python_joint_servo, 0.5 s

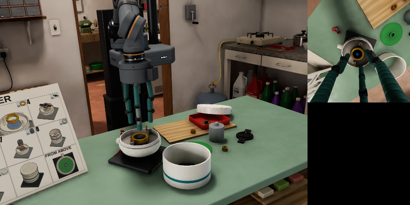R joints 44 -26 47 82 -15 59 -35, 591 -239 134, 1 1 -100, -2 100 0, 59. Torso joints 862. Camera 1381 -588 499, -84 43 -33, 47 88 -6
arm.servo_j([0.766, -0.459, 0.821, 1.434, -0.269, 1.033, -0.609])
arm.gripper.move(0.059)
torso.move(0.862)

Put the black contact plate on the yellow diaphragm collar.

arm.servo_j([0.605, -0.530, 0.766, 1.476, -0.275, 1.053, -0.383])
arm.gripper.move(0.058)
